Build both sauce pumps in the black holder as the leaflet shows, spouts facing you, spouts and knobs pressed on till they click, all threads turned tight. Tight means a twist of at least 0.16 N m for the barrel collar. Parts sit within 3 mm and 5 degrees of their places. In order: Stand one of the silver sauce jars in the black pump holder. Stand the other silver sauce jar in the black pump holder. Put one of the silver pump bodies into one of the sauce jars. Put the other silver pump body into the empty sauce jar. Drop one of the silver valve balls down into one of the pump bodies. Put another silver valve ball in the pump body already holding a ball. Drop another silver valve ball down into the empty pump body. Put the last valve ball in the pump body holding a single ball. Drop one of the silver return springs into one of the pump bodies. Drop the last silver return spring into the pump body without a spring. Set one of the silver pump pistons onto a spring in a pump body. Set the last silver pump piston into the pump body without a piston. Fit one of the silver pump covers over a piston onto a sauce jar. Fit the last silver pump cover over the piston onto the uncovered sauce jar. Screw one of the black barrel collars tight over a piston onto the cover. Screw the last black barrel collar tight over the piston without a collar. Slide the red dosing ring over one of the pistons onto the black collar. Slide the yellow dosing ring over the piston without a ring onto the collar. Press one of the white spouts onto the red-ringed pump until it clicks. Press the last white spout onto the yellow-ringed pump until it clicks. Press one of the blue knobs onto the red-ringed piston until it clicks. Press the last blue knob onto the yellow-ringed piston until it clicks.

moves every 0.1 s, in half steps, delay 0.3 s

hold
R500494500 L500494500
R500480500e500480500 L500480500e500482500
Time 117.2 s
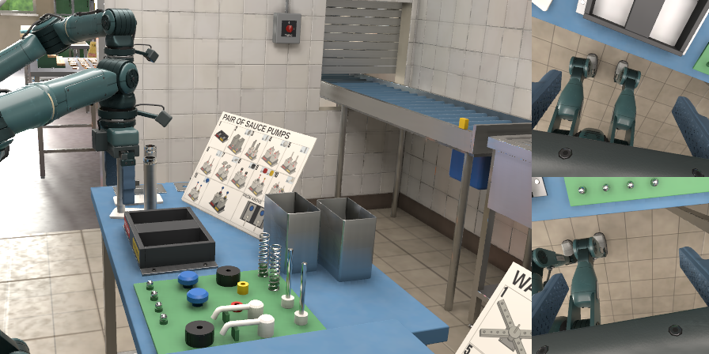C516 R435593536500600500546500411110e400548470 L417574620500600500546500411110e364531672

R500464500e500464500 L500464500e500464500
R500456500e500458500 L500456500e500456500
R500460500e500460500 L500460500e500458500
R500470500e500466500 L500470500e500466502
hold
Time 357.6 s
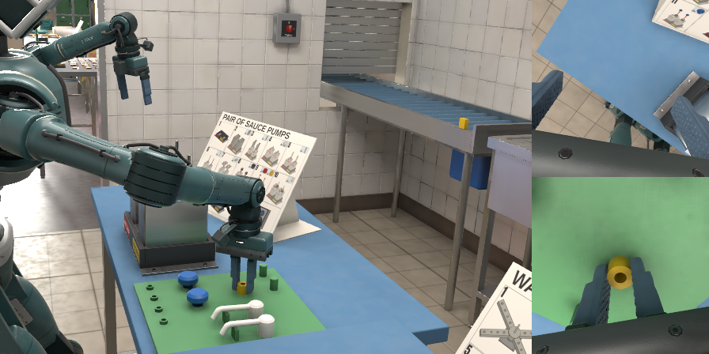C516 R494651559500600500406500535021e459572496 L410579706511599511570500429107e336554712

R498416546500468500500
R500414562500456500500
R505420572498448500500
R507424580498444500500
R506430584500442500500
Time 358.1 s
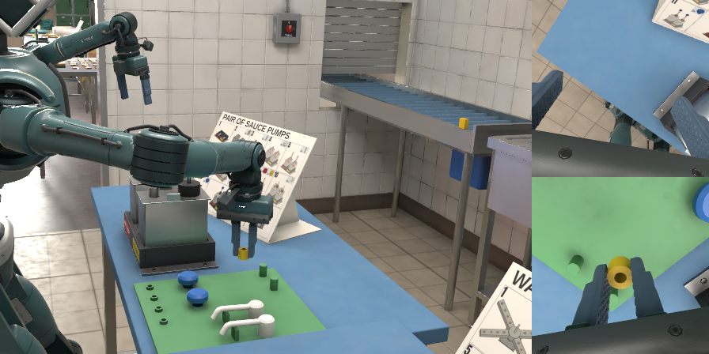C516 R493632566500600501401500516021e460564498 L410578706511599511570500429107e336553712

R502430588502440500500
R496432587500436500500
R488432585500432500500
R473434577500430500500
R454434566500428500500
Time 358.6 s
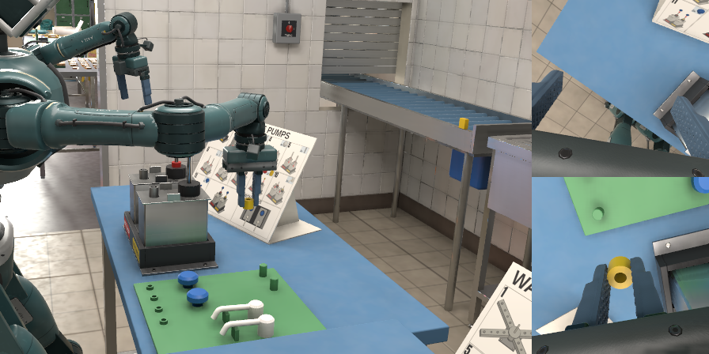C516 R494611589500600500408500462021e466556517 L410578706511599511570500429107e336553712

R434440550500430500500
R417446536500436500500
R409454518500446500500
R410462504500456502500e495474494
R429474496500468502500
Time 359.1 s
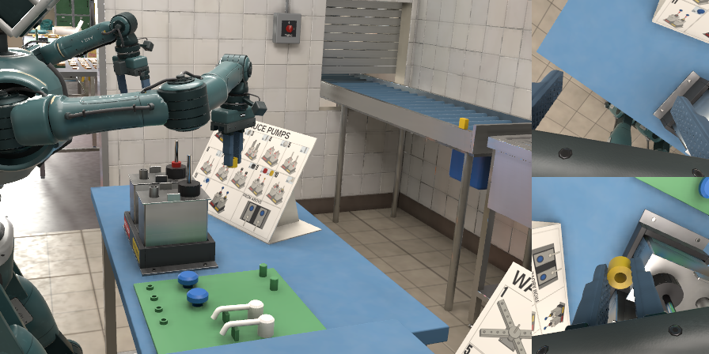C516 R482594607500600500451500413021e466548533 L410579706511599511570500429107e336553712

R451482496500480502500
R476492498500492502500
R492498499500498500500
hold
hold
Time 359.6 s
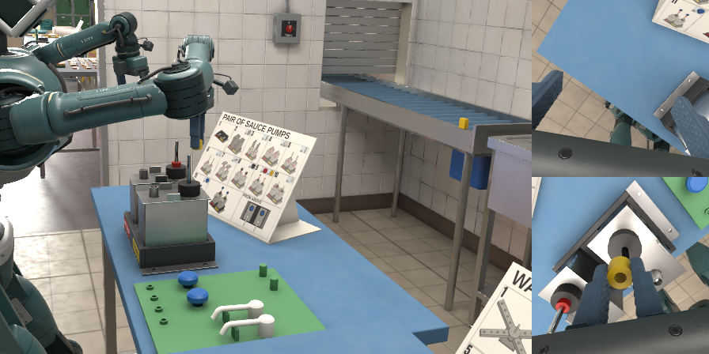C516 R463585608500600500482500402021e465542533 L410578706511599511570500429107e336553712

R490506501
R480512502
R482518502
R492520501
R500518500
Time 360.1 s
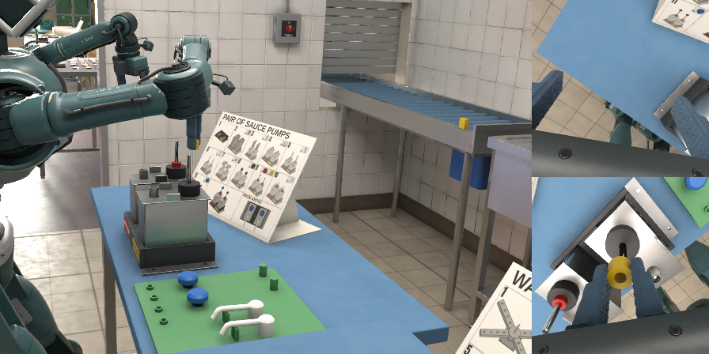C516 R461586608500600500482500402021e465542533 L410578706511599511570500429107e336553712

R502514500
hold
hold
hold
R500516500
